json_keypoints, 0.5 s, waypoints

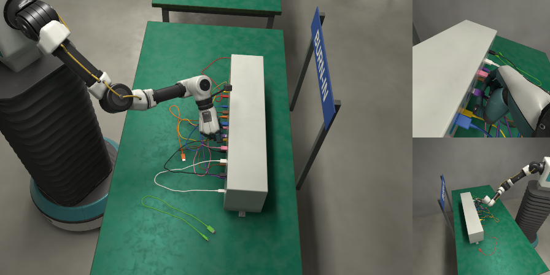R 284 -720 108, 21 -35 -91, -81 -59 4, 5, tips 19 32 107, 19 58 109, 7 45 62, -10 43 56, -22 42 50. Base. Camera -457 -1180 1344, 47 34 -82, 62 -79 3
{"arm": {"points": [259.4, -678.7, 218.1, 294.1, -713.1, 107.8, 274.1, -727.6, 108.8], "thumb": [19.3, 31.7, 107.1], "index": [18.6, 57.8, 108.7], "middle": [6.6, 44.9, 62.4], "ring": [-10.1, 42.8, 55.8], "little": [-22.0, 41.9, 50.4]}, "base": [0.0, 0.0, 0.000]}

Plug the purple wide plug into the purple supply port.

{"arm": {"points": [265.2, -690.0, 225.7, 292.6, -716.3, 111.4, 276.7, -728.3, 112.1], "thumb": [19.6, 47.6, 97.0], "index": [22.7, 37.8, 93.7], "middle": [6.6, 44.2, 62.9], "ring": [-10.7, 42.4, 55.5], "little": [-21.6, 41.7, 50.6]}}
